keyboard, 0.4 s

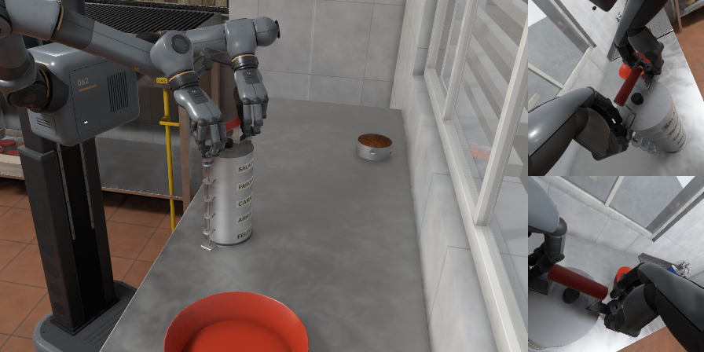R -107 494 1040, -1 100 0, 65 0 -76, 27, tips 16 24 124, 25 68 124, 6 67 124, -14 42 56. L -25 494 1163, 0 100 0, -38 0 93, 25, tips 18 -26 123, 25 -66 124, 6 -68 124, -14 -43 56. Base. Camera 764, 2 47 88, 100 -3 0

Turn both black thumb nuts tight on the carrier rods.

R> a1 w1 q41 z4 thumb 0 -2 0 index 0 1 0 middle 0 3 1 ring 0 -1 4 L> s1 q37 z7 thumb -1 3 0 index 0 -4 0 middle 0 -1 0 ring 0 1 2
